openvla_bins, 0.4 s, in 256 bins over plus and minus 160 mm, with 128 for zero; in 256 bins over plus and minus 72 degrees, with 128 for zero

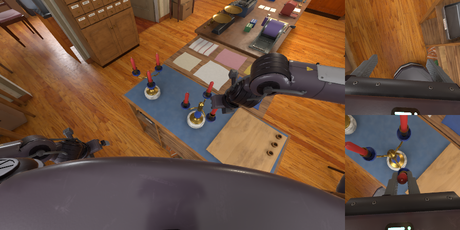R 202 -43 558, -2 8 100, 100 -6 3, 19. L -377 169 605, -16 23 96, 86 -44 25, 110. Base. Camera 1535, 0 -48 -88

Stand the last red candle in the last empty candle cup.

128 129 129 128 128 128 36 128 128 128 128 128 128 255 128 128 128
